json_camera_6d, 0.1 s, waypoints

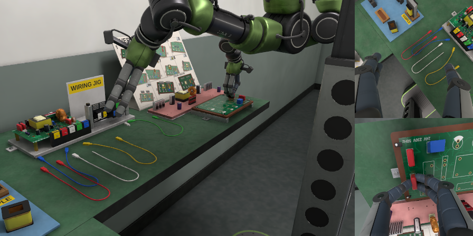R 237 -107 1282, -6 95 31, -62 21 -76, 4, tips 0 -10 144, 12 11 146, -12 11 146. L -138 -43 658, -49 85 19, -18 -31 93, 126, tips 0 75 145, 12 -74 147, -12 -74 147. Base. Camera 418, 1 -93 -37
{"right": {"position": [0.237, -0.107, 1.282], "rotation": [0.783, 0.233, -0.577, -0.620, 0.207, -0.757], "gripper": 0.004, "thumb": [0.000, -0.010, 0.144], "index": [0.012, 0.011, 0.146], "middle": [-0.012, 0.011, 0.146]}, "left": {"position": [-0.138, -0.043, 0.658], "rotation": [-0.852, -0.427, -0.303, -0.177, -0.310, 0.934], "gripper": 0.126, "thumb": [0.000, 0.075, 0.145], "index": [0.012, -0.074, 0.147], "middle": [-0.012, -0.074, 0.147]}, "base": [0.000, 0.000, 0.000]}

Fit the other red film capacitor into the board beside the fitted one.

{"right": {"position": [0.238, -0.096, 1.286], "rotation": [0.783, 0.233, -0.577, -0.618, 0.189, -0.763], "gripper": 0.000, "thumb": [0.000, 0.011, 0.132], "index": [0.012, -0.009, 0.136], "middle": [-0.012, -0.008, 0.137]}, "left": {"position": [-0.137, -0.044, 0.659], "rotation": [-0.851, -0.428, -0.304, -0.177, -0.311, 0.934], "gripper": 0.126, "thumb": [0.000, 0.075, 0.145], "index": [0.012, -0.074, 0.147], "middle": [-0.012, -0.074, 0.147]}, "base": [0.000, 0.000, 0.001]}
